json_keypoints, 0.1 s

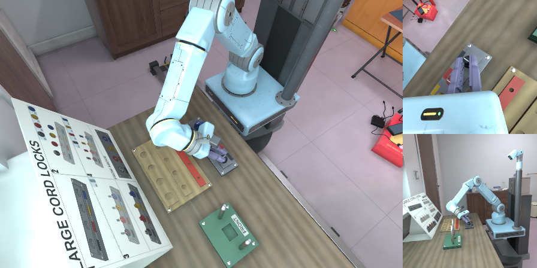R 431 332 45, -60 59 -54, 71 71 -2, 11. Base. Camera 682 561 695, -32 -43 -85, -83 55 4
{"arm": {"points": [503.1, 261.1, 110.5, 420.2, 320.8, 45.7, 442.5, 343.0, 45.2]}, "base": [0.0, 0.0, 0.000]}

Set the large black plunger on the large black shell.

{"arm": {"points": [502.5, 260.9, 110.8, 421.5, 321.5, 44.8, 440.6, 340.4, 44.3]}, "base": [0.0, -0.2, 0.000]}
